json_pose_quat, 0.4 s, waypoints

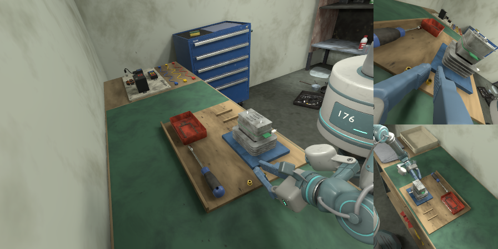R 563 -14 879, -4 -91 -42, -97 -7 23, 13. Base. Camera 862 238 1317, -29 -77 -57, -87 46 -16
{"arm": {"position": [0.563, -0.014, 0.879], "rotation": [0.433, 0.657, -0.528, 0.321], "gripper": 0.013}, "base": [0.000, 0.000, 0.000]}

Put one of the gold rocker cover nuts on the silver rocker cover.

{"arm": {"position": [0.563, -0.014, 0.871], "rotation": [0.431, 0.657, -0.528, 0.321], "gripper": 0.012}}
